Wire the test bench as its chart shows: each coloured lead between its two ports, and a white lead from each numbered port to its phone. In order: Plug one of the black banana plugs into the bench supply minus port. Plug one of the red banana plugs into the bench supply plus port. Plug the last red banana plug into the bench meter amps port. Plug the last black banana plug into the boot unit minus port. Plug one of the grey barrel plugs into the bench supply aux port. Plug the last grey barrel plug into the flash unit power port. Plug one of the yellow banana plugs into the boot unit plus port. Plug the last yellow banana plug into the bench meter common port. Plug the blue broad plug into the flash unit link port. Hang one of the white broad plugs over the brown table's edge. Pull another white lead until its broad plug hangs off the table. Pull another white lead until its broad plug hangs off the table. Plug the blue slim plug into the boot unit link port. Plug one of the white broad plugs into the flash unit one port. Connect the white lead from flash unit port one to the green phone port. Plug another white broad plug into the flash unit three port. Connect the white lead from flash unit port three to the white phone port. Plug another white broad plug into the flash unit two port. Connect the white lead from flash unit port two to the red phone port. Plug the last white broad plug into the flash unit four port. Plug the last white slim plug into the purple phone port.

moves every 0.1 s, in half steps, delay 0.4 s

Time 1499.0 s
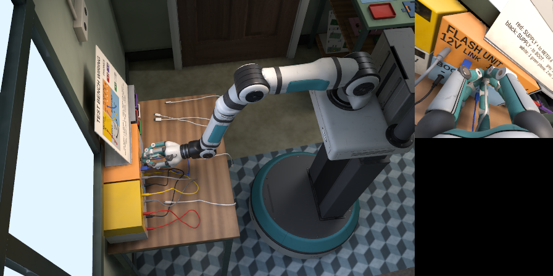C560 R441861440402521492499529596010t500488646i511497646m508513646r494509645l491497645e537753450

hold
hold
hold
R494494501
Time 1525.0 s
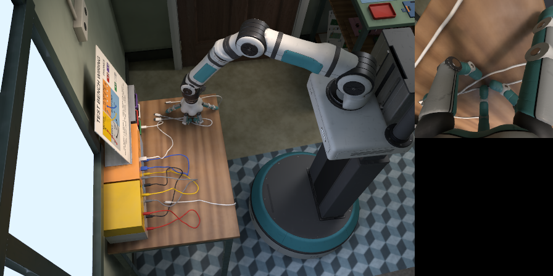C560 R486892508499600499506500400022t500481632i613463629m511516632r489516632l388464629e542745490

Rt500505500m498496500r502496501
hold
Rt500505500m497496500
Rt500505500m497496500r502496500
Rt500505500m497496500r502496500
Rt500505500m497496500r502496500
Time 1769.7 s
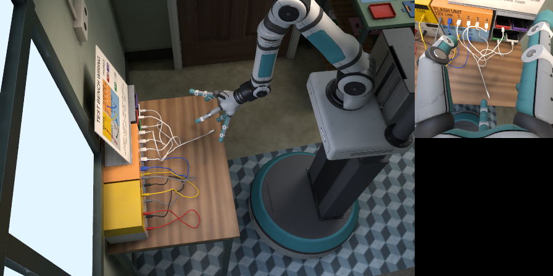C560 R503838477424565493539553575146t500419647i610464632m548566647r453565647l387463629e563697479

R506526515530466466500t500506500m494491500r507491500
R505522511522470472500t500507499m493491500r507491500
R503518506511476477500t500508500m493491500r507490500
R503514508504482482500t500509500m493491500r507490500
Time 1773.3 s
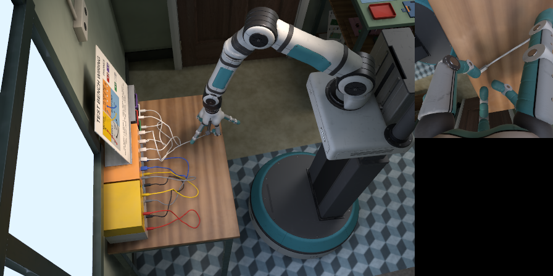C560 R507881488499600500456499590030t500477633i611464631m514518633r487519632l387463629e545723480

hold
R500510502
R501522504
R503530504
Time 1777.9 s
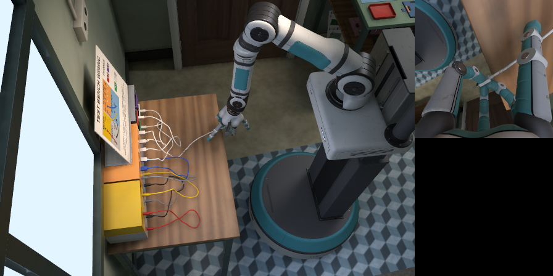C560 R526885491482598504467490594005t500490632i600468640m506509633r494509632l406470643e547722486

R522564503488508549500m493487489r506490492
R508564501494504546500
R504562499498502536500
R502554500499502524500
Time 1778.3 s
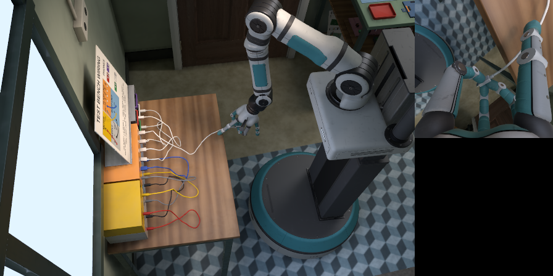C560 R539892492456590494485499599005t500490632i600468640m506509633r494509632l406470643e551739508

R502542500501502512500
R502528500
hold
R502502500
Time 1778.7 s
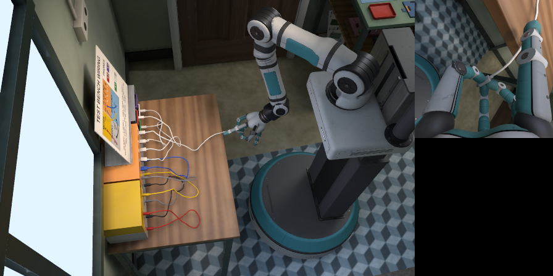C560 R540905492432573492489501599005t500490632i600468640m506509633r494509632l406470643e557765520

hold
R500500500
Rt500510493i499500500m495489491r504492494l501500500
Rt500494507i496501502m504501505r496504505l502501501
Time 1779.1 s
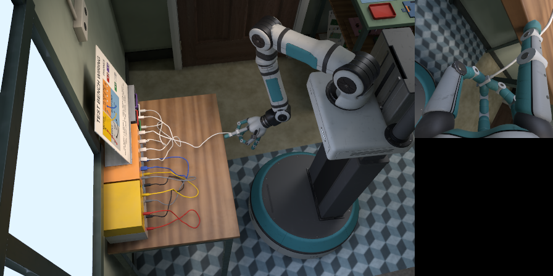C560 R540909492430571492489500599005t500490632i600468640m506509633r494509632l406470643e558770520

Rt500461519i492503504m520524518r478528519l505501502
Rt500439518i489504505m541556516r462552518l507502503
Rt500433507i490503504m541559507r460556508
Rt500459498m529543497r475536498
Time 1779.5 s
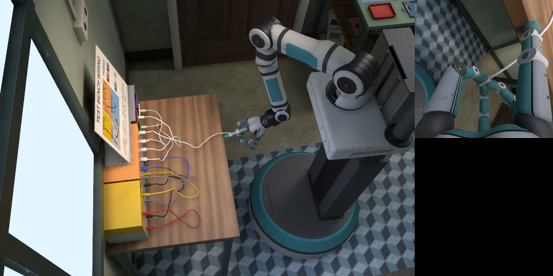C560 R540910492430571493489500599005t500490633i599468641m506509633r494509633l407470644e558770520

Rt500475494i497501501m514521494r485521494
Rt500489497
Rt500495499r495506498
Rt500498499
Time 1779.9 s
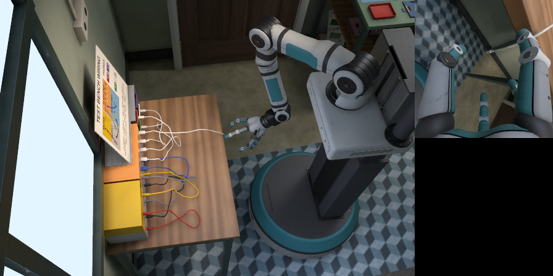C560 R540910492430571493489500599141t500421650i587472646m547564650r455563650l413472646e557770520

Rt500499500
hold
hold
hold
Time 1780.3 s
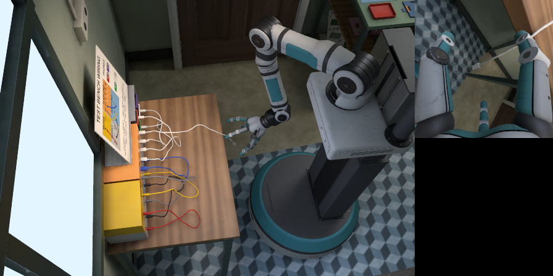C560 R540910492430571493489500599158t500411647i586472646m552572647r447572647l414472647e557770520

hold
hold
hold
hold
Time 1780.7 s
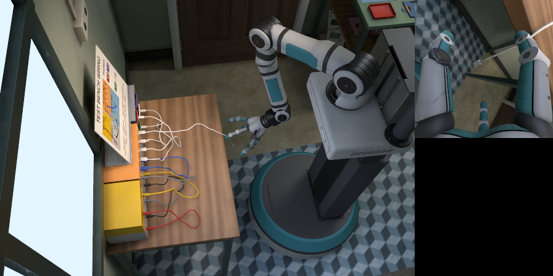C560 R540910492430571493489500599158t500410647i586472646m552572647r447572647l414472647e557770520

hold
hold
hold
hold
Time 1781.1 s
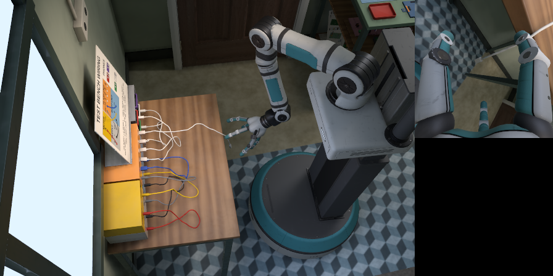C560 R540910492430571493489500599158t500410647i586472646m552572647r447572647l414472647e557770520

hold
hold
hold
hold
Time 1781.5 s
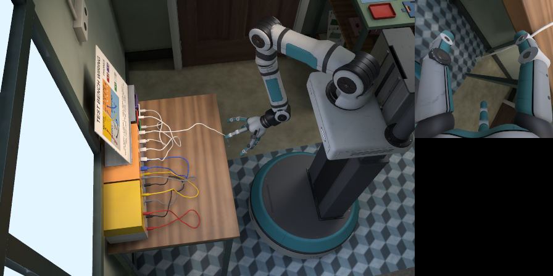C560 R540910492430571493489500599158t500410647i586472646m552572647r447572647l414472647e557770520

hold
hold
hold
R516490500t500503500i496501500m499498500r502498500l503501500
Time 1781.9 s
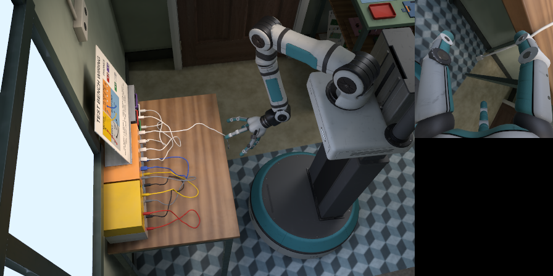C560 R540910492430571493489500599158t500410647i586472646m552572647r447572647l414472647e557770520

R528482501504494500500t500507500i493502500m497495500r504495500l507502500
R527482497527476495500t500509500i491503500m495493500r505493500l509503500
R519488494551456492500t500510500i490503500m494492500r506492500l510503500
R507494489564440490500t500509500i490503500m494491500r506492500l510503500
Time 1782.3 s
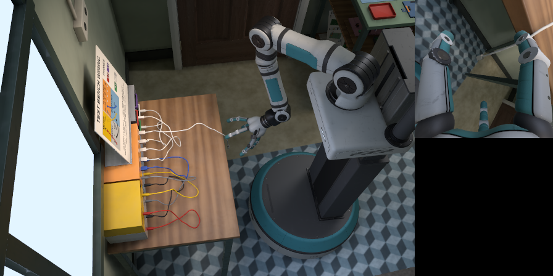C560 R541909492430571493489500599158t500410647i585472646m552572647r448572647l415472647e558770521

R502498486570432487500t500507500i490503500m494491500r506491500l510503500
R498498488570428485500t500506499i489504500m494491499r506491499l510504499
R500498486568426484500t500505499i489504500m493492499r506491499l510504499
R499498488568426484500t500506500i489504500m493492500r506491500l510504500
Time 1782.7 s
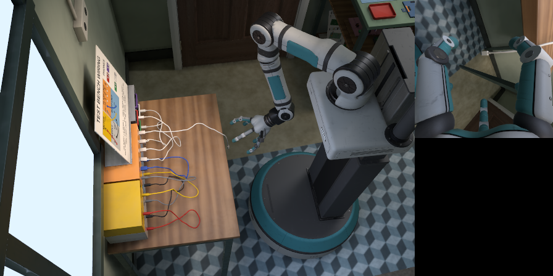C560 R545907491435576496460471587139t500422647i573476647m546562647r455563647l427476647e556765519

R499498488567424482500t500507500i489504500m493491500r507491500l510503500
R500498486565424480500t500508500i489504500m493490500r507491500l511503500
R499498488563424480500t500509500i488504500m493490500r507491500l512503500
R499500488561422477500t500509500i488503500m493490500r507491500l512504500
